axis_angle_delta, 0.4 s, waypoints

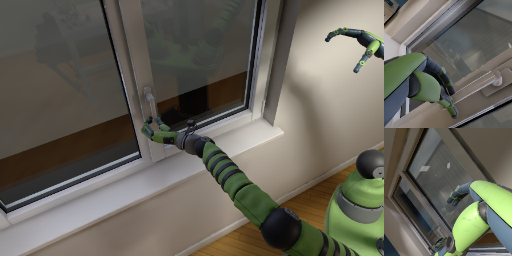R 291 -307 1582, 74 66 -14, 66 -65 38, 118, tips 15 -28 141, 23 110 144, 6 110 144. L 908 -114 1323, 68 -73 -7, -73 -68 -2, 21, tips 11 -15 146, 22 -49 140, 6 -53 140. Camera 496 628 2095, 23 -67 -71, -96 -29 -4

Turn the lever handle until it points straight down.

right position: 0.2 -0.1 -0.1; rotation: -0.43 -0.09 -0.90 0.1
left position: -1.2 0.6 -0.2; rotation: 0.33 -0.20 0.92 0.3; gripper: 3.3; thumb: 0.0 0.7 0.0; index: 0.0 -0.9 0.1; middle: 0.0 -1.0 0.1
